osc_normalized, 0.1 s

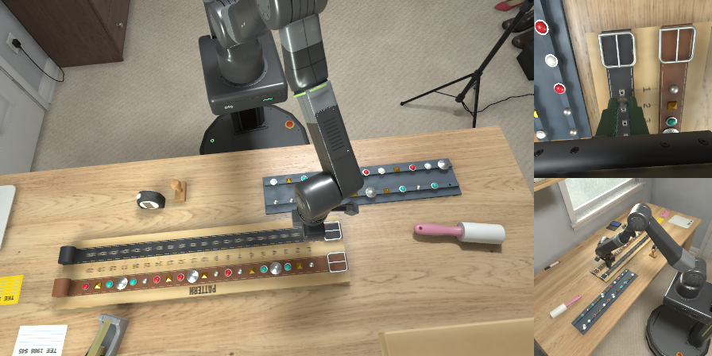R 630 71 79, 0 0 -100, 99 -12 0, 13. Base. Camera 870 -47 928, -43 5 -90, 21 98 -5

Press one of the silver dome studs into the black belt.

[-0.001, -0.001, -0.002, 0.000, 0.000, 0.000, 0.99, 0.000, 0.000, 0.000]
